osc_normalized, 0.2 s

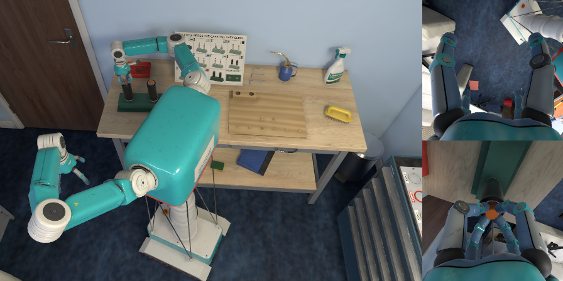R 505 -353 194, 0 1 -100, 0 100 1, 17, tips 0 -17 121, 14 0 121, 0 14 120, -15 0 121. L 291 307 391, 0 1 -100, 1 -100 -1, 126, tips 0 73 123, 73 0 123, 0 -73 123, -73 0 123. Base. Camera -418 675 1552, 21 -53 -83, -91 -40 3

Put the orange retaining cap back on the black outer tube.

[0.002, 0.000, -0.007, 0.000, 0.000, 0.000, 0.97, 0.000, 0.000, 0.000, 0.000, 0.000, 0.000, 0.000, 0.000, 0.000, 0.000, 0.000, 0.000, 0.000, 0.000, 0.000, 0.000, 0.000, 0.000, -1.00, 0.000, 0.000, 0.000, 0.000, 0.000, 0.000, 0.000, 0.000, 0.000, 0.000, 0.000, 0.000, 0.000, 0.000, 0.000]
